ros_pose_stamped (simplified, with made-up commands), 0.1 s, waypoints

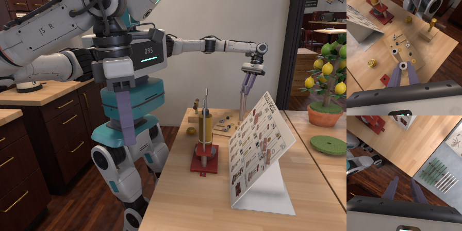R 400 -395 349, 0 0 -100, 77 -64 0, 42. L 386 533 162, -16 -47 -87, -95 32 0, 20. Base. Camera 720 -680 571, -52 75 -41, 83 55 -6
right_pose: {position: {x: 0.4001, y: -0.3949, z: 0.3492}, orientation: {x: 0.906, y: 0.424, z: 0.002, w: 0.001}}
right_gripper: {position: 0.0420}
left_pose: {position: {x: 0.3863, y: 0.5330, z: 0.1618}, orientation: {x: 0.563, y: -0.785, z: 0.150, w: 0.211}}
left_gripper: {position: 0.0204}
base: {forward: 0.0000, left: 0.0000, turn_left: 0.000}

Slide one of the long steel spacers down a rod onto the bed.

right_pose: {position: {x: 0.3998, y: -0.3946, z: 0.3490}, orientation: {x: 0.906, y: 0.424, z: 0.002, w: 0.001}}
left_pose: {position: {x: 0.3898, y: 0.5309, z: 0.1772}, orientation: {x: 0.563, y: -0.785, z: 0.149, w: 0.209}}
left_gripper: {position: 0.0003}
base: {forward: 0.0000, left: 0.0001, turn_left: 0.000}
